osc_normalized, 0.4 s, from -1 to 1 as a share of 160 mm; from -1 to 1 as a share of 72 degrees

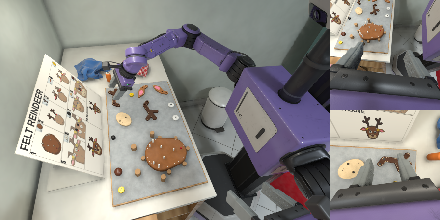R 633 -267 106, 52 -9 -85, 26 -93 26, 56. L 302 254 239, 17 -82 -55, -98 -9 -18, 94. Base. Camera 539 332 661, -15 -63 -76, -98 17 6

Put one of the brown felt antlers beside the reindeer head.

[0.025, -0.059, -0.055, 0.124, 0.054, -0.390, -0.04, 0.000, 0.000, 0.000, 0.000, 0.000, 0.000, -1.00, 0.000, 0.000, 0.000]
